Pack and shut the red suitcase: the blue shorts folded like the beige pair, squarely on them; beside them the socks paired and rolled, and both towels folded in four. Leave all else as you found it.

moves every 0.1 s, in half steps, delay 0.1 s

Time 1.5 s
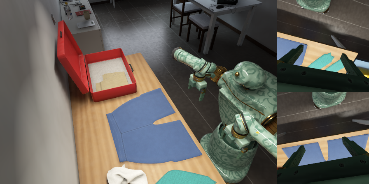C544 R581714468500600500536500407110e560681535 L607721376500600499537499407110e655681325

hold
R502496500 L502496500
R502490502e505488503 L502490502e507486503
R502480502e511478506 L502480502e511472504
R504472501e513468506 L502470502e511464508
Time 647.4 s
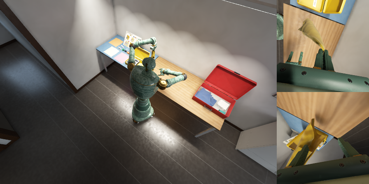C559 R590867572454568557478553419084e651794488 L563793616520594527555466576003e484766599

R481516503489512526500e498536499
R481516503488512528500
R482516501488512528500
R482514501489512526500
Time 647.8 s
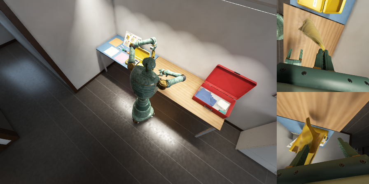C559 R586870573446563556460540417084e650801488 L563793616520594527555466576003e484766599

R481514503489512526496
R481514505488512528500
R483516504488512528496
R483516504491514527500
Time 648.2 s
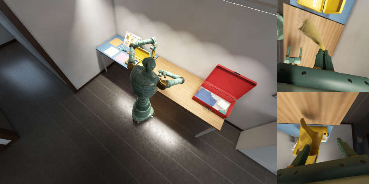C559 R583874574439557556447522419078e649812486 L563793616520594527555466576003e484766599

R481514503491514527500
R481514503489512526500
R483512504490512524500
R490508502494508515500
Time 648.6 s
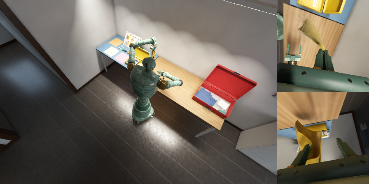C559 R579877575434549557436504423078e646822484 L563793616520594527555466576003e484766599

R496502500498502506503
hold
R500500500502500501496
hold
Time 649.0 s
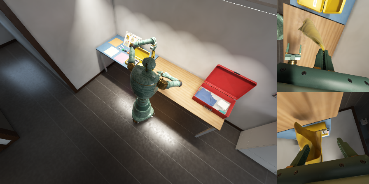C559 R578878575433547558435500424081e645826483 L563793616520594527555466576003e484766599

hold
hold
R482508516503502503492
R466516533506502507485
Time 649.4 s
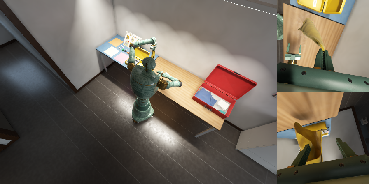C559 R578878576433546558434500425069e644826483 L563793616520594527555466576003e484766599

R459520539509502510500
R461520540509502510493
R462520538509502508500
R462520538509502508500e447544523
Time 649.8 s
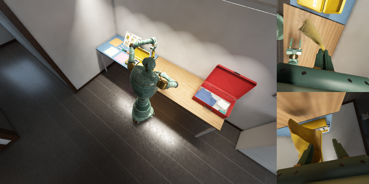C559 R570883584431539561434499425055e636837486 L563793616520594527555466576003e484766599

R465516535e454528526
R467512531e462516527
R468510528e467510527
R471510527e468506528
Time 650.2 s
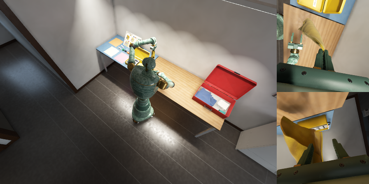C559 R563887592430534563433499426055e625844492 L563793616520594527555466576003e484766599

R471510527e467506527
R471512527e465506526
R470510529e462506527
R472510525e465504526
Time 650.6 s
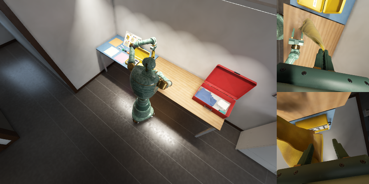C559 R556889598430534563433499426055e618846497 L563793616520594527555466576003e484766599

R481506514e478502515
Re493500506
hold
hold
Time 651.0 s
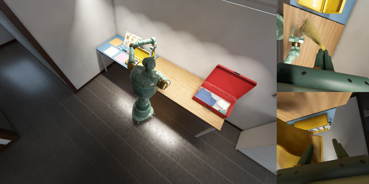C559 R553890600430535563433499426055e613846501 L563793616520594527555466576003e484766599

hold
hold
R497504503502500501492
R494508508502500501483
R491508511500500500500
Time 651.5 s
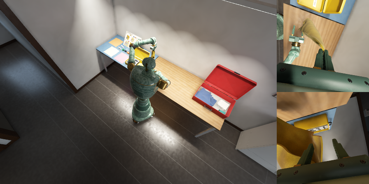C559 R553891600430534563433500426051e612847501 L563793616520594527555466576003e484766599

R490508509
R496506505
hold
hold
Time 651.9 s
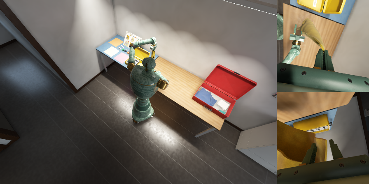C559 R551892602430534563433500426038e608847503 L563793616520594527555466576003e484766599

R498498499500500500493
hold
hold
hold
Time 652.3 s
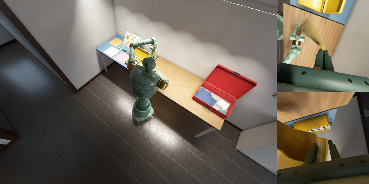C559 R551892602430534563433500426031e608847503 L563793616520594527555466576003e484766599

hold
hold
hold
hold
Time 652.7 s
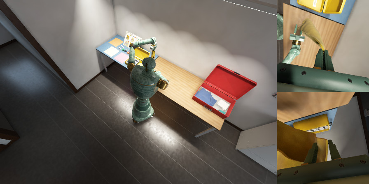C559 R551892602430534563433500426031e608847503 L563793616520594527555466576003e484766599

R501500498
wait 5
R500498500500500500492
hold
hold
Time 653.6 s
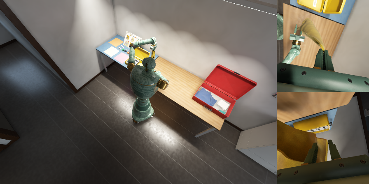C559 R551892602430534563433500426031e608847503 L563793616520594527555466576003e484766599

hold
R498500499500500500492
hold
hold
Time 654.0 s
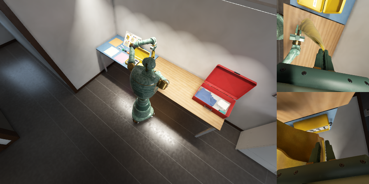C559 R551892603430534563433499426015e608847503 L563793616520594527555466576003e484766599

hold
R501498498500500500494
hold
R500500500501500498497
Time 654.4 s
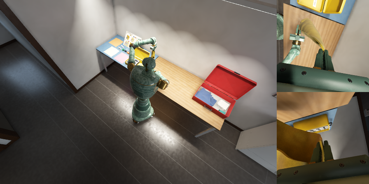C559 R551892602430534563433499426008e608847503 L563793616520594527555466576003e484766599

hold
R498498499500500500505
R501498498500500500495
hold
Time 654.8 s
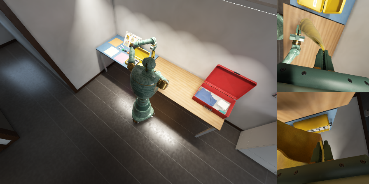C559 R551892602430535563433500426008e608847503 L563793616520594527555466576003e484766599

hold
hold
hold
hold
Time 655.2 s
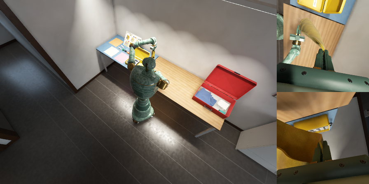C559 R552892602430535563433500426003e608847503 L563793616520594527555466576003e484766599

hold
hold
hold
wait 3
R512490492498500499500 L501500498495488496500
